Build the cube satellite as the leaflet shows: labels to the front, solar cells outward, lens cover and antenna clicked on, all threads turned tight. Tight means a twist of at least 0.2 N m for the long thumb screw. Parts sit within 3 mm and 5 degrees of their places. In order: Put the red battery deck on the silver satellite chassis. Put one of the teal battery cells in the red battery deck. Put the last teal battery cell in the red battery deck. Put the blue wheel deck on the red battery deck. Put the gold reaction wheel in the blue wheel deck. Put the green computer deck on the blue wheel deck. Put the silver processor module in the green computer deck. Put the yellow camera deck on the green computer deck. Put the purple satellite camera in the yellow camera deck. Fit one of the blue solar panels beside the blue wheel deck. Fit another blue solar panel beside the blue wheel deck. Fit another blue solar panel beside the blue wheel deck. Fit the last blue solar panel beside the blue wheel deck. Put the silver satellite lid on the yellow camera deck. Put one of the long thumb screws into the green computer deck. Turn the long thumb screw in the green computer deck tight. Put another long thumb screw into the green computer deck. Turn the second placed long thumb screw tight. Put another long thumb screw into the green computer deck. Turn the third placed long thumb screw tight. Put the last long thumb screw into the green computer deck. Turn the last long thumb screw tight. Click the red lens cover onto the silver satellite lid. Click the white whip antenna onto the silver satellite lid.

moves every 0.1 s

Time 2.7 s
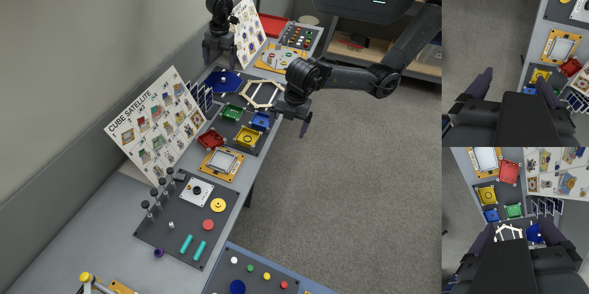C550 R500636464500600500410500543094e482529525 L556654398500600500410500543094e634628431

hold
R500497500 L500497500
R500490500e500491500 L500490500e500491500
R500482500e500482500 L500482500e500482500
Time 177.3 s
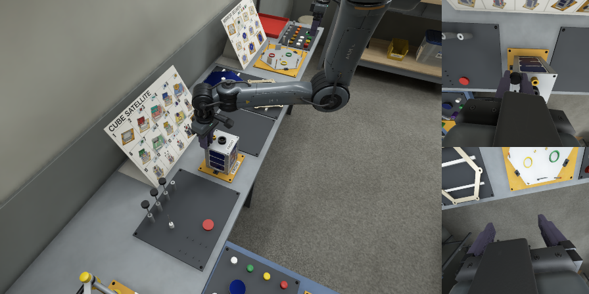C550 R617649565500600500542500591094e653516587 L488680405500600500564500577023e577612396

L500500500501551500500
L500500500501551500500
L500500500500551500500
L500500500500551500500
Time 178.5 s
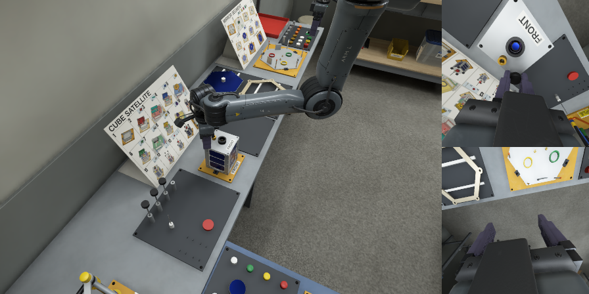C550 R617649565500600500542500591094e653516587 L488680405500600500507500400023e568611387

L500500500500551500500
L500500500500551500500e482494478
L500500500500551500500
L500500500500551500500e481491474
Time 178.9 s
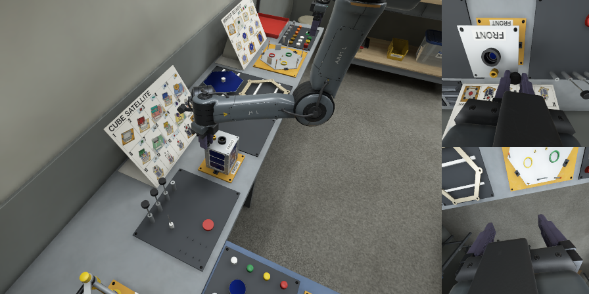C550 R617649565500600500542500591094e653516587 L488680405500600500434500425023e559608377

L500500501501551500500
L499500501501547500510e475483466
L500500500500528500507
L500500500500509500500
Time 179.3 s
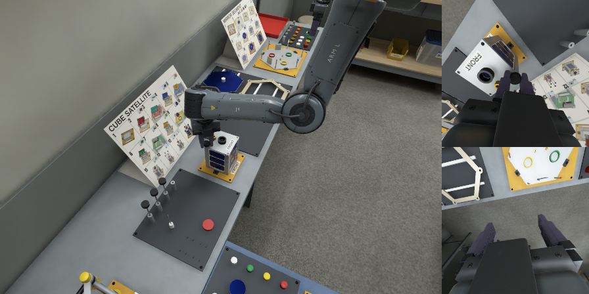C550 R617649565500600500542500591094e653516587 L488681405500600500402500479023e551603365

hold
hold
hold
L500500500500495500500e497498497
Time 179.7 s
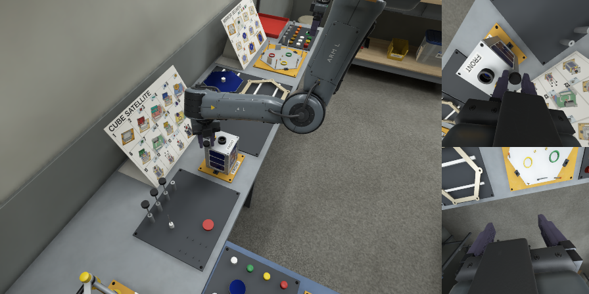C550 R617649565500600500542500591094e653516587 L488681405500600500402500481030e551602365

L500500500500477500500e498498498
L499499500500458500500
L500500501500450500500e515511520
L501501501500449500500e520515528
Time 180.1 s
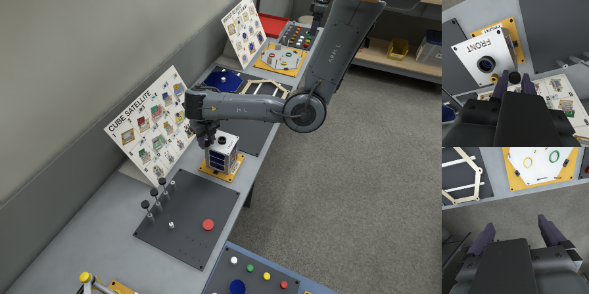C550 R617649565500600500542500591094e653516587 L488680405500600500426500433030e553604369

L501500500500449500500
L500500500499449500500e521512531
L499500500499448500500
L501501501500449500500e522507526
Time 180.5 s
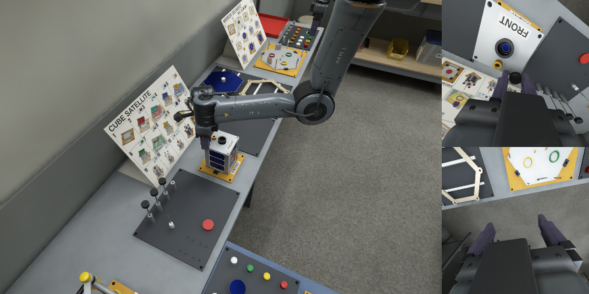C550 R617649565500600500542500591094e653516587 L488681406501600500496500400030e562610382

L500500499499449500500
L500499500499449500500
L499499500499449501500
L500500499499449500500
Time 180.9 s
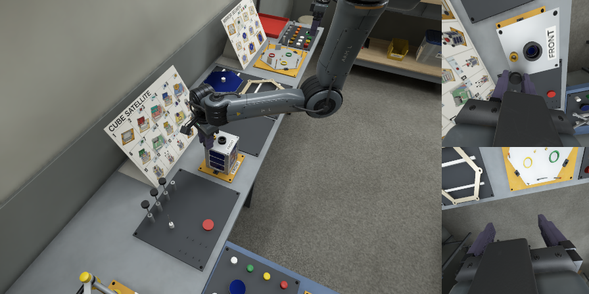C550 R617649565500600500542500591094e653516587 L488680405501600500569500428030e570611390

L500500500500449500500
L500500501500449501500
L500500500499449500500
L500500500499449500500
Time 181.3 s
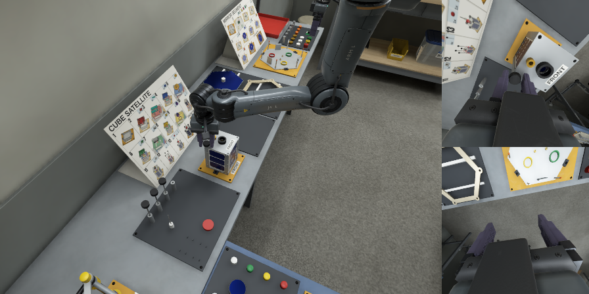C550 R617649565500600500542500591094e653516587 L488681405501600500600499499030e574611393

L499499500499450500500
L500500500500449500500
L500500500500449500500
L501500500499449500500
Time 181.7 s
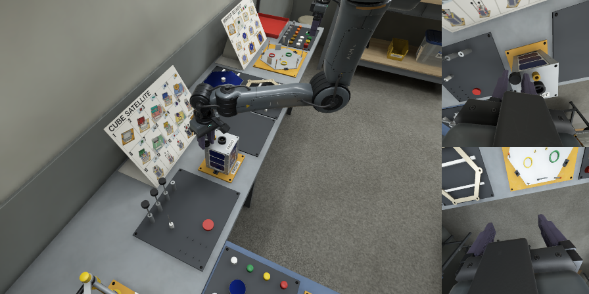C550 R617649565500600500542500591094e653516587 L488680405501600501571499570030e577611395

L500500500499449500500
L499500500499449500500
L499500500500449500500
L500500500500449500500
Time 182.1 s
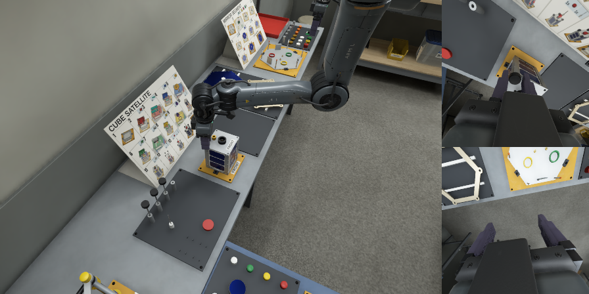C550 R617649565500600500542500591094e653516587 L488680405500600500499500600030e576611397

L501501500499449500500
L500500500499449500500
L499500500500449500500
L500500501500449500500
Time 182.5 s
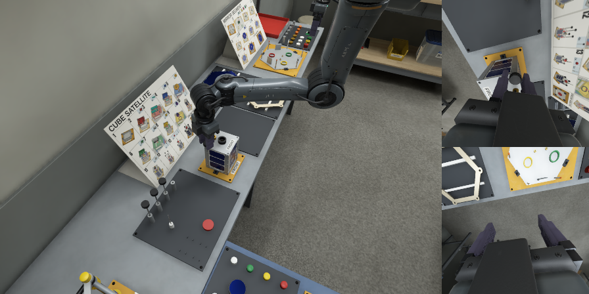C550 R617649565500600500542500591094e653516587 L488680405500600500428500569030e574611400

L500500500499449500500
L500500500499453500500e487498512
L500500500500472500500
L500500501500491500500
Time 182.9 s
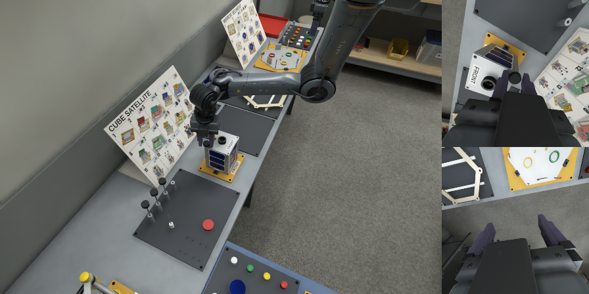C550 R617649565500600500542500591094e653516587 L488680406500600500401500512030e571611405

hold
L499500499500501500470
hold
hold
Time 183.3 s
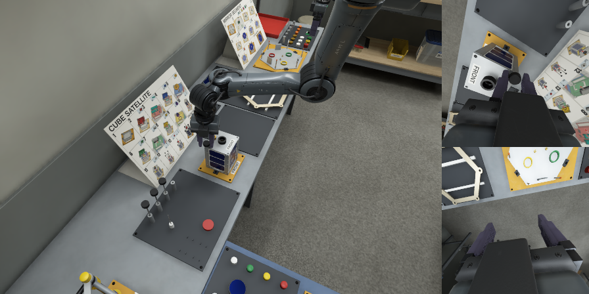C550 R617649565500600500542500591094e653516587 L488681405500600500401500511030e570611405

hold
hold
hold
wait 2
L500500500500522500500
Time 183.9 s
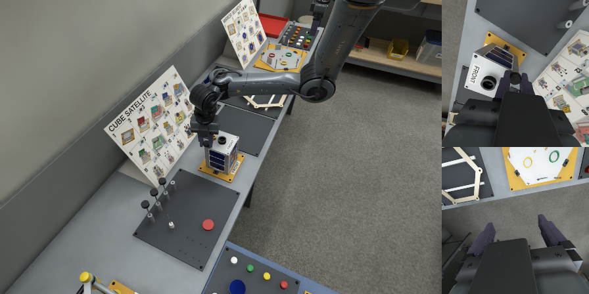C550 R617649565500600500542500591094e653516587 L488681405500600500401500516024e570611405

L500500500500544500500
L500500500500551500500
L500499500500552500500
L500499500500552500500
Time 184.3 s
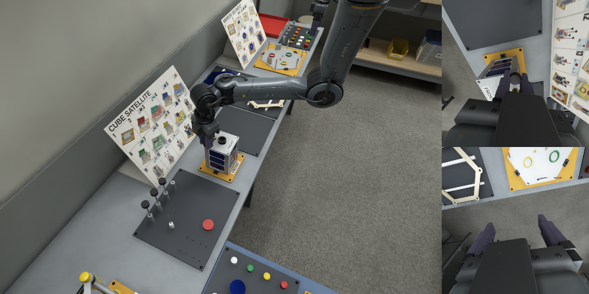C550 R617649565500600500542500591094e653516587 L488681405500600500441500580024e574611400

L500499500500552500500
L500499500500552500500
L500499500500552500500
L500499500500552500500
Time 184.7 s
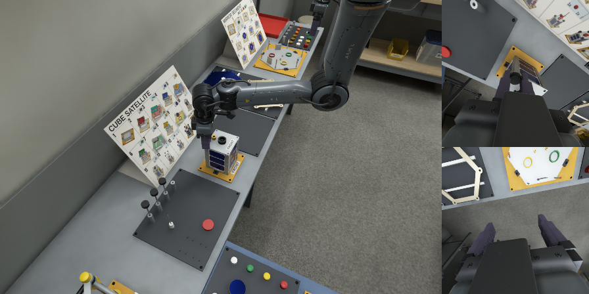C550 R617649565500600500542500591094e653516587 L488681405500600500517500599024e576611397

L500499500500552500500
L500499500500551500500
L500499500500551500500
L500499500500551500500
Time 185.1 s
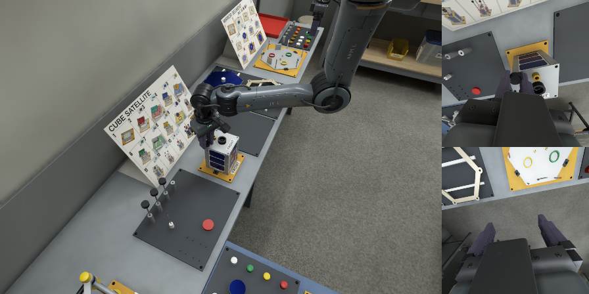C550 R617649565500600500542500591094e653516587 L488681405500600500582500557024e577611394

L500499500500551500500
L500499500501551500500
L500499500500551500500
L500499500500551500500
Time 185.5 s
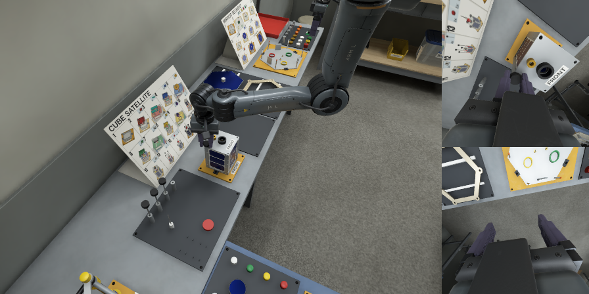C550 R617649565500600500542500591094e653516587 L488681405500600500598500481024e574611392

L500499500500551500500
L500499500500551500500
L500499500500551500500
L500499500500551500500
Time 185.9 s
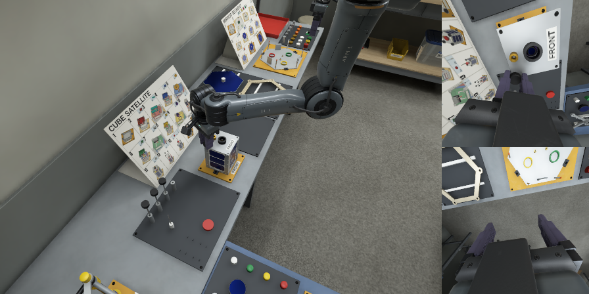C550 R617649565500600500542500591094e653516587 L488681405500600500555500417024e569611388

L500499500500551500500e486498488
L500499500500551500500
L500499500500551500500
L500499500500551500500e482493476
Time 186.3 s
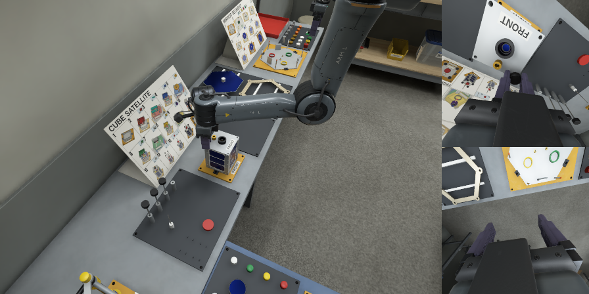C550 R617649565500600500542500591094e653516587 L488681405500600500479500402024e562609381

L500499500500551500500
L500499500500551500500e482489474
L500499500501551500500
L500499501501551500500
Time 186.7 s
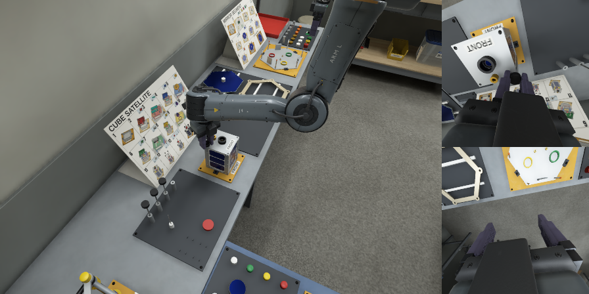C550 R617649565500600500542500591094e653516587 L488681405500600500415500447024e553604369

L500499501500547500510e476482472
L500499500500529500506
hold
L500499500500501500500
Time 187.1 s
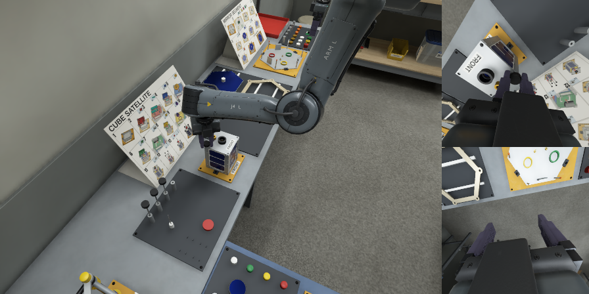C550 R617649565500600500542500591094e653516587 L488681405500600500402500481026e547599361

hold
hold
L500500501500496500500e497499499
L500500500500477500500e498499499
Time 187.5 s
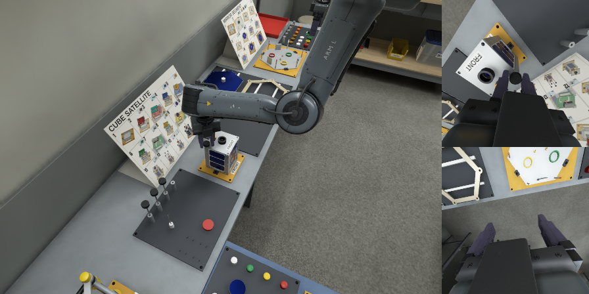C550 R617649565500600500542500591094e653516587 L488681405500600500404500474030e546599361

L499500500500458500500
L500500500500450500500
L501500501500448500500e516513518
L500500500500448500500e519515524
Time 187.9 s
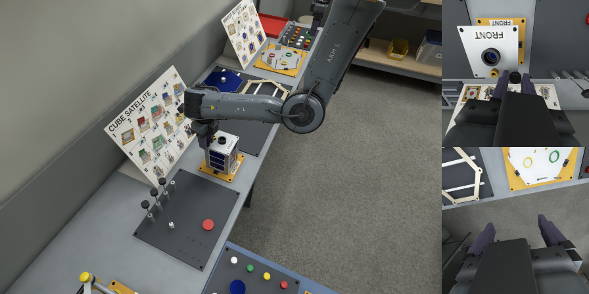C550 R617649565500600500542500591094e653516587 L488680405500600500449500414030e551602365

L500501500500449500500e520515528
L500500500499449500500
L500500500499449500500e521511531
L500500500499449500500
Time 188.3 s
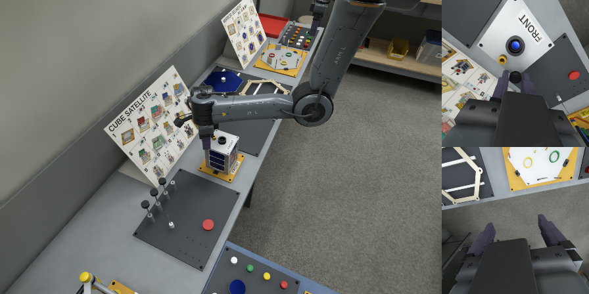C550 R617649565500600500542500591094e653516587 L488680405501600500526500403030e560608378

L502501500500449500500
L499500499499449500500
L499499500499449500500
L500499501499449500500
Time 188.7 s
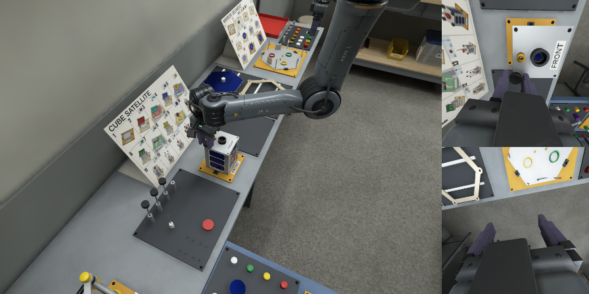C550 R617649565500600500542500591094e653516587 L488680406501600500587499451030e567611388

L501500500499449500500
L500500500499449501500
L499500500499449501500
L500500500500449500500
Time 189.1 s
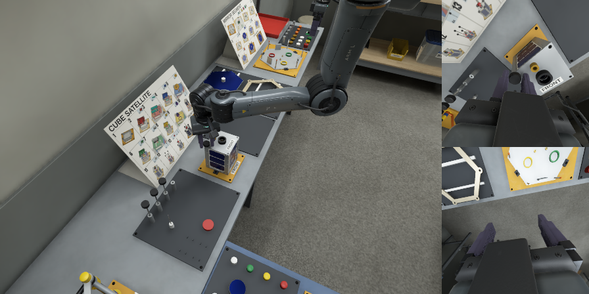C550 R617649565500600500542500591094e653516587 L488681405501600500596499529030e573611392

L500499500500450500500
L500500500499450500500
L499500500499449500500
L500500500500449501500
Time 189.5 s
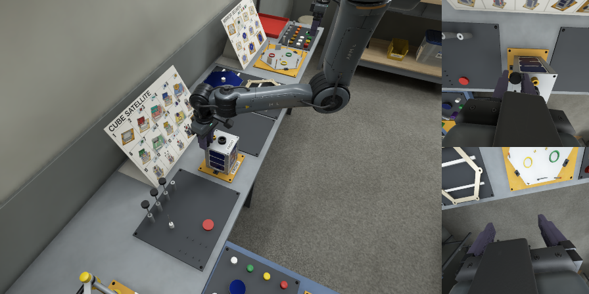C550 R617649565500600500542500591094e653516587 L488680405501600500547499588030e576611394

L500500501500449501500
L500500500499449500500
L499500500499449500500
L500500499500449500500
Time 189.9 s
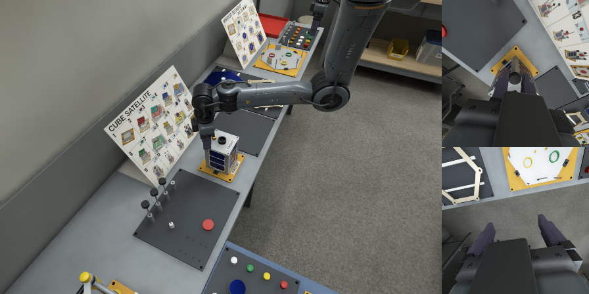C550 R617649565500600500542500591094e653516587 L488680405500600500470500595030e577611396

L501500500500449500500
L500500500500449500500
L500500500500449500500
L500500500500449499500
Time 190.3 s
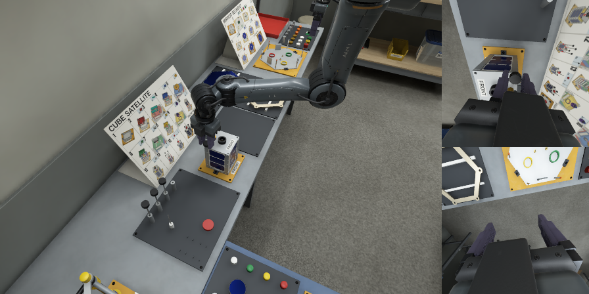C550 R617649565500600500542500591094e653516587 L488680405500600501411500545030e576611399

L499500500499453499500
L499500500499471500500
L500500500
L501500500500499500500
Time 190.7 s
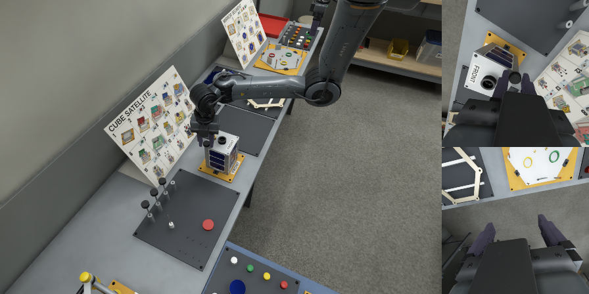C550 R617649565500600500542500591094e653516587 L488681405500600500401500510030e573611401

L500500500500500500470
hold
hold
hold
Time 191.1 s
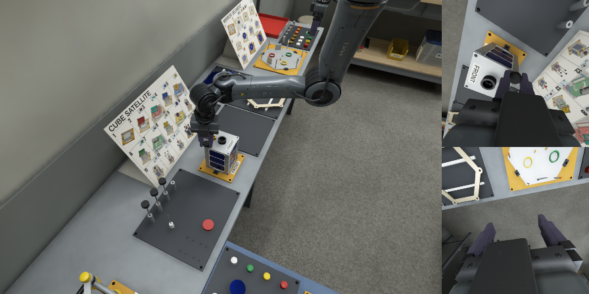C550 R617649565500600500542500591094e653516587 L488681406500600500401500510023e573611401

hold
hold
L500500499500523500500
L500500499500545500500
L500500499500551500500
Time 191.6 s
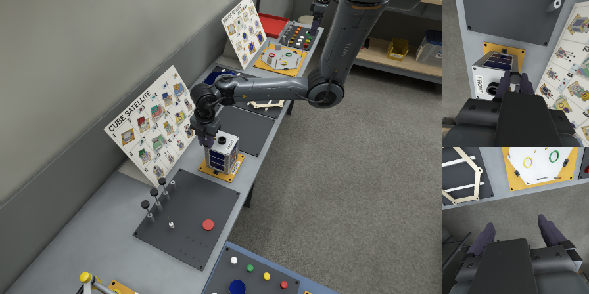C550 R617649565500600500542500591094e653516587 L488681405500600500414500551023e575611399

L500500500500551500500
L500500500500552500500
L499500500500552500500
L499500500500552500500
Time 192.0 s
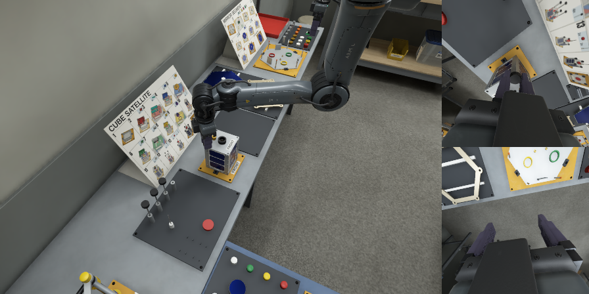C550 R617649565500600500542500591094e653516587 L488681405501600500476500597023e577611396

L499500500500552500500
L499500500500552500500
L499500500501552500500
L499500500501552500500
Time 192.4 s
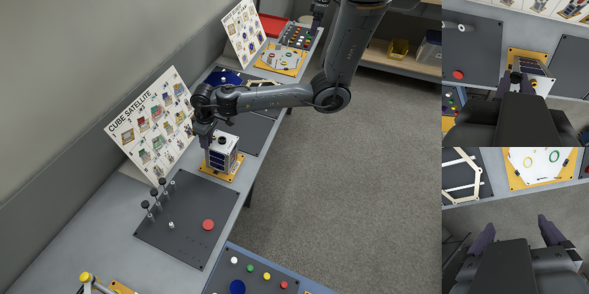C550 R617649565500600500542500591094e653516587 L488681405500600500553500585023e577611394

L499500500500553500500
L499500501500552500500
L500500501500552500500
L500500501501552500500
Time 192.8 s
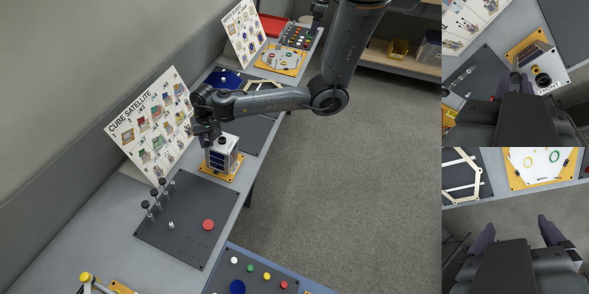C550 R617649565500600500542500591094e653516587 L488681405500600500598500521023e574611392

L500500501501551500500
L500500501500552500500
L500500501500552500500
L500499501500551500500e488499490
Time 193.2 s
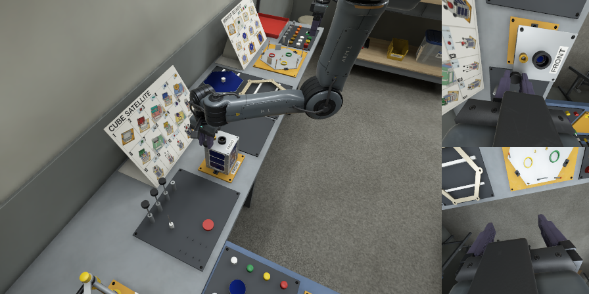C550 R617649565500600500542500591094e653516587 L488681405500600500583500444023e569611388

L500499501500551500500
L500499501500551500500
L500499501500551500500
L500499501500551500500e482492475
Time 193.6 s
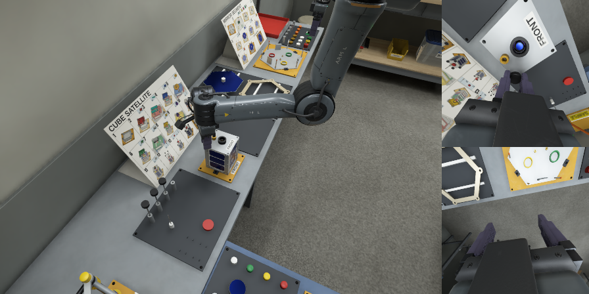C550 R617649565500600500542500591094e653516587 L488681405500600500518500402023e561609380

L500499500500551500500
L500499500501551500500e483490474
L501499500501551500500
L501499500500551500500e484488478
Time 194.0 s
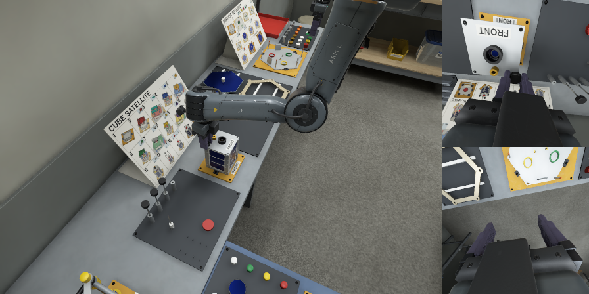C550 R617649565500600500542500591094e653516587 L488681405500600500442500418023e553604368

L501499500500551500500
L500499500500551500500
L500499500500547500510e476481478
L500499500500529500507
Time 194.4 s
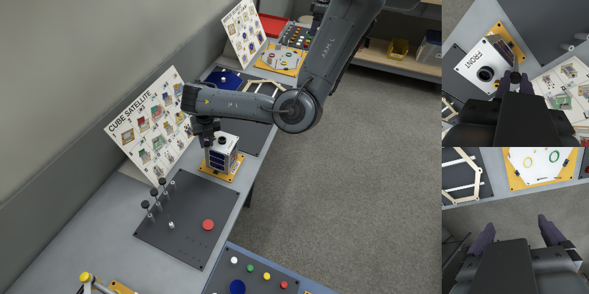C550 R617649565500600500542500591094e653516587 L488681406500600500403500477023e544597359

hold
hold
hold
hold
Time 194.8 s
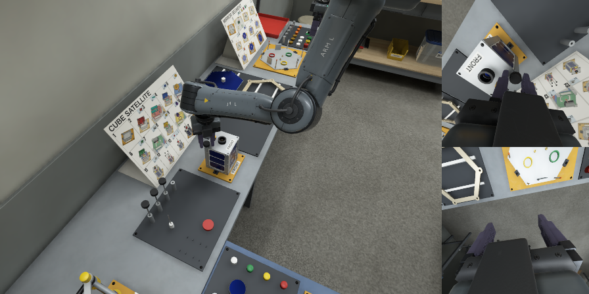C550 R617649565500600500542500591094e653516587 L488680405500600500402500480030e543596357

L499500500500496500500e496497498
L500500500500478500500e496497498
L499500500500458500500
L500500501500450500500
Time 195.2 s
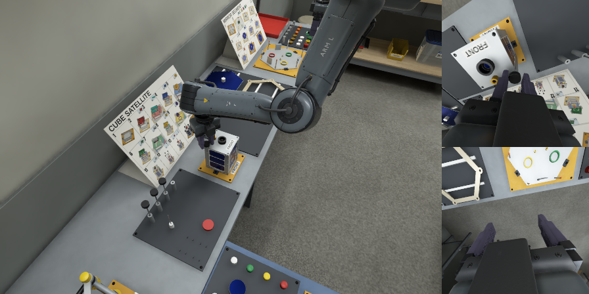C550 R617649565500600500542500591094e653516587 L488680405500600500419500441030e543596358

L501500500500448500500e515513514
L500500499500448500500
L501501500500449500500e516513518
L500500500499449500500
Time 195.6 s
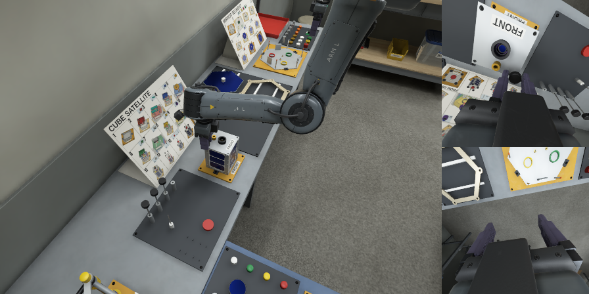C550 R617649565500600500542500591094e653516587 L488680405500600500486501401030e550602364

L500500500499449500500e519515527
L499500500500449500500
L501501501500448500500e521513531
L499500500499448500500
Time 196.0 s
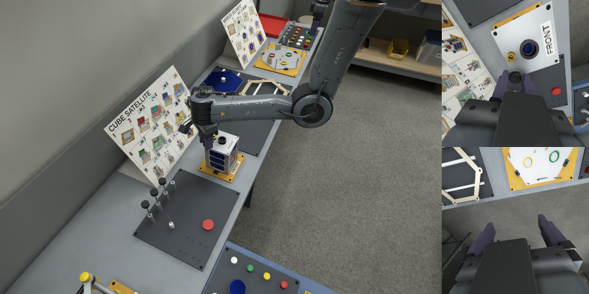C550 R617649565500600500542500591094e653516587 L488681405500600501561500421030e559608376

L501500501499449500500e521509529
L500499500499449500500
L500500500500449500500
L499500500499449500500
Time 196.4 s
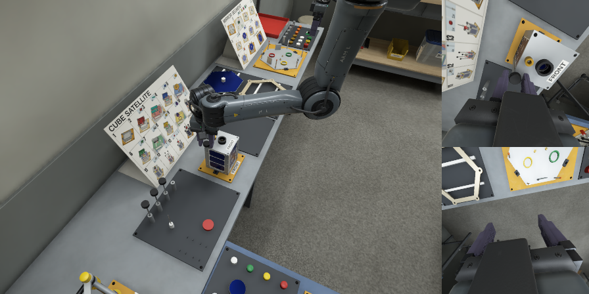C550 R617649565500600500542500591094e653516587 L488681405501600501599499489030e567611388

L500500500499449500500
L500500500499449501500
L500499500499449501500
L500500500500449500500
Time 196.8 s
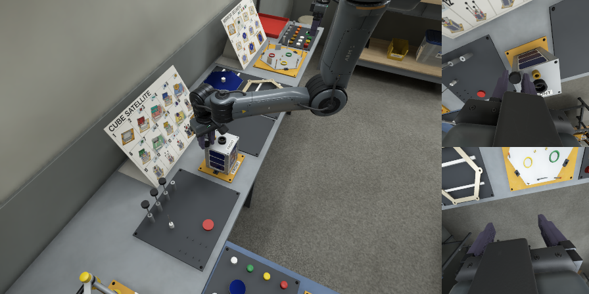C550 R617649565500600500542500591094e653516587 L488680405501600500577499563030e573611392

L500500500500449500500
L500500500499449500500
L500500500499450500500
L499500500500449500500
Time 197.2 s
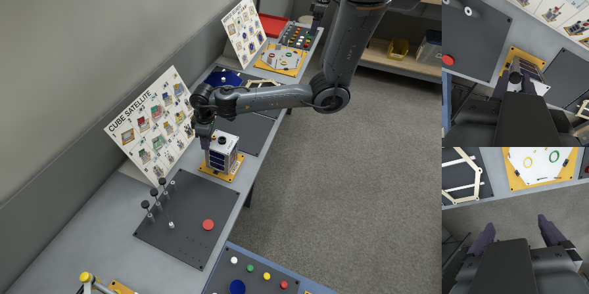C550 R617649565500600500542500591094e653516587 L488681405501600500509500600030e576611394

L500500500500449500500
L500500500499449500500
L500500500499449500500
L500500500499449500500
